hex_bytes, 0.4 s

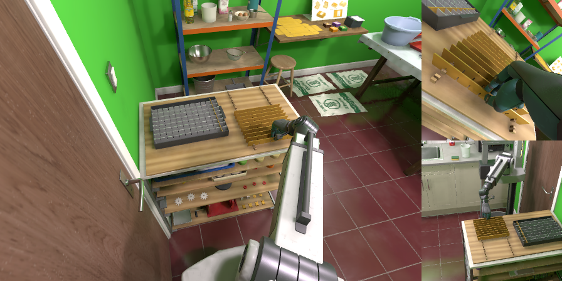R 309 745 641, -1 100 7, -24 -7 97, 0, tips 15 40 122, 24 55 121, 6 54 123, -8 30 73, -17 31 65. Base. Head -10 50. Camera 1673, 0 77 64, 100 0 0

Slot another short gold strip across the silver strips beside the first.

7FD810751800800800FF88158897B87EB7BC7F08037B27D38037F37CC8057F97D0800800800800800
